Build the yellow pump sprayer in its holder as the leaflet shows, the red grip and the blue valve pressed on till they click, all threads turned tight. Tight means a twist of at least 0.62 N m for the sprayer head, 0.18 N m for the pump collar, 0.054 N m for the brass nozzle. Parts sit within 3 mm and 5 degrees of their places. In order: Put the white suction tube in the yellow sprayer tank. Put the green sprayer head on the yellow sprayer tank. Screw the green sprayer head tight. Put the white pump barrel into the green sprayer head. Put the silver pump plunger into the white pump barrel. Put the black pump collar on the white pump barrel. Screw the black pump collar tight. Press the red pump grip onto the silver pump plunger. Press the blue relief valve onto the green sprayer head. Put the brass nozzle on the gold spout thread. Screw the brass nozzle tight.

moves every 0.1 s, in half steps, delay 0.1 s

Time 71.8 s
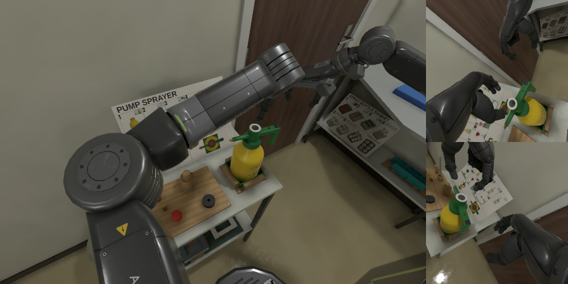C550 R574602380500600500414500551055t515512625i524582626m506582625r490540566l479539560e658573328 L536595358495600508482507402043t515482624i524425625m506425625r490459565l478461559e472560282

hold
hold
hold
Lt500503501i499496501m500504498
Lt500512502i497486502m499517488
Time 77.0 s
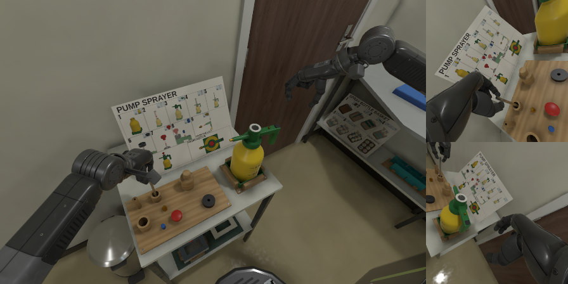C550 R574602380500600500414500551055t515512625i524582626m506582625r490540566l479539560e658574328 L456638329500600500482500402002t515465625i516440626m506456575r490460566l479460559e431586229

Lt500495500i501507500
Lt500495499i501507499
L501486497i501506498m500500499
L501464497t501491497i502509497m500500497r500500497l500500498
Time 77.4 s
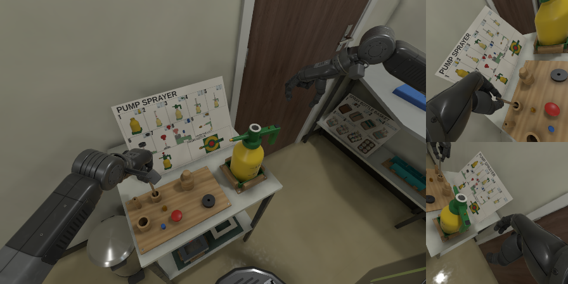C550 R574602380500600500414500551055t515512625i524582626m506582625r490540566l479539560e658574328 L456637329500600500482500402000t515463625i516444627m506456575r490460566l479460559e431586229

L502432499i501508497
L506406500t501490497i501509497m500500497r500500497l500500497
L521392505m500500497r500500497e501452519
L541396513m500500497r500500497l501500498
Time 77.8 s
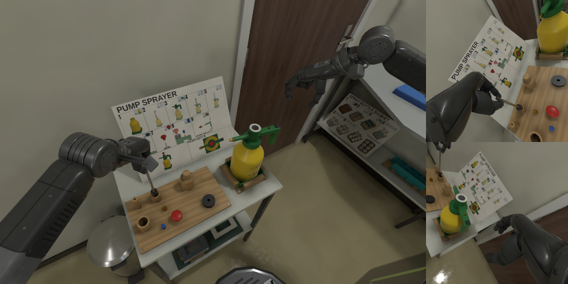C550 R574602380500600500414500551055t515512625i524582626m506582625r490540566l479539560e658574328 L457620329500600500482500402000t515462625i516444626m506456570r490460562l479460556e430579231

L558406519m500500497r500500497l500499498
L570414523
L575416524m500500497r500499498l500500498
L577416525m500500497l500499498
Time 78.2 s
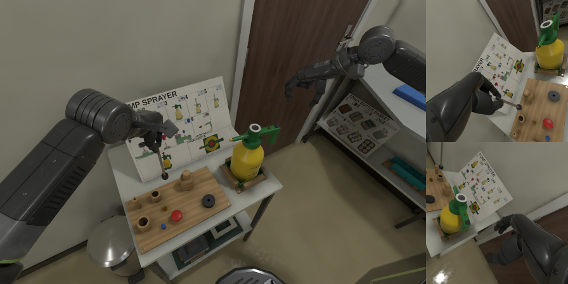C550 R574602380500600500414500551055t515512625i524582626m506582625r490540566l479539560e658574328 L469603334500600500482500402000t515462625i516444626m506456568r490460560l478459554e432573238

L577418523
L578416522m500499499r500499499e536448557
L577420523e541444555
L577418525
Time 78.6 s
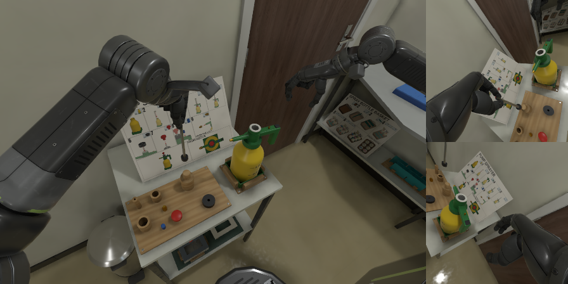C550 R574602380500600500414500551055t515512625i524582626m506582625r490540566l479539560e658573328 L487584340500600500482500402000t515462625i516444626m506455565r490459558l478459553e441560253

L578428527
L582434527
L580452526
L570468523502500499500
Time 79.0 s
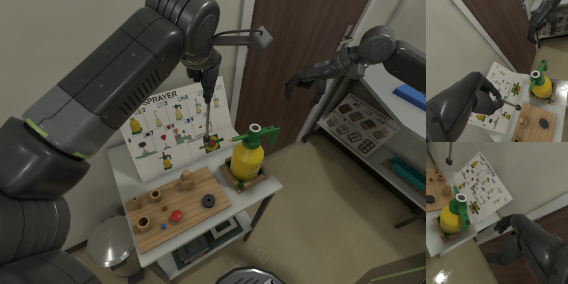C550 R574602380500600500414500551055t515512625i524582626m506582625r490540566l479539560e658574328 L503572346500600500482500402000t515462625i516444626m506455565r490459558l478459552e450553263

L565482521e547478534
L565492521e546484532
L565498521e548488533
L565504521502500499500e548492531
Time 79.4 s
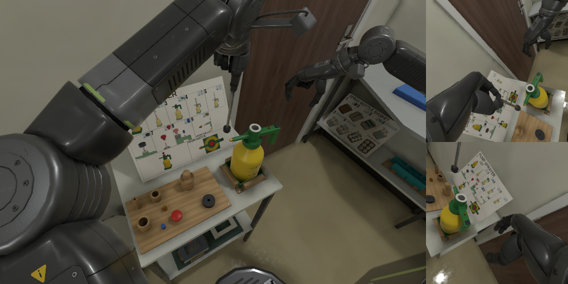C550 R574602380500600500414500551055t515512625i524582626m506582625r490540566l479539560e658574328 L517569351500600500482500402000t515462625i516444626m506455565r490459558l478459552e460548271

L563506522
L563506522
L558506519504500501500
L553504517
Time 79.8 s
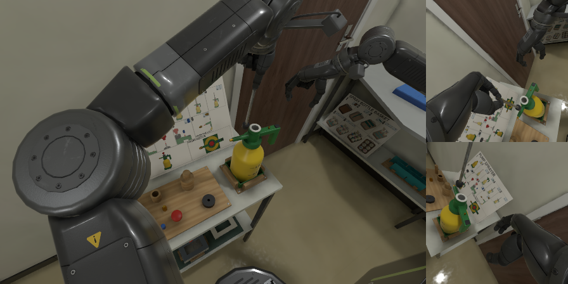C550 R574602380500600500414500551055t515512625i524582626m506582625r490540566l479539560e658574328 L532571357500600501482501402000t515462625i516444626m506455565r490459558l478459552e473547279

L536502510
hold
hold
hold
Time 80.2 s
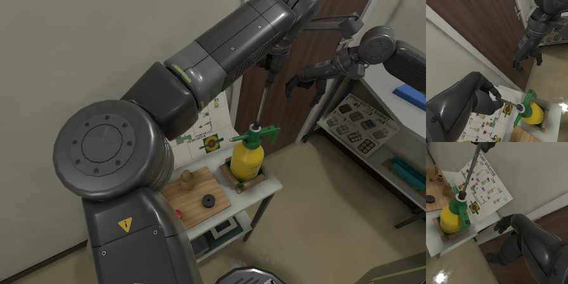C550 R574602380500600500414500551055t515512625i524582626m506582625r490540566l479539560e658574328 L537572359500600502482502402000t515462625i516444626m506455565r490459558l478459552e477547281

hold
L501506497
L501514497
L501516497
